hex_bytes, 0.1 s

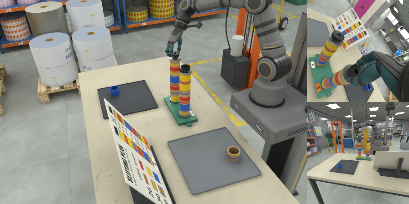R 71 574 1163, 1 100 0, -72 1 -70, 33, tips 12 16 104, 18 61 105, 3 62 105. Base. Camera 1646, -3 59 81, 100 5 0

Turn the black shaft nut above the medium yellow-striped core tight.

7FE7FE8067F77FEAA1C59800800800800800800800800800800800800
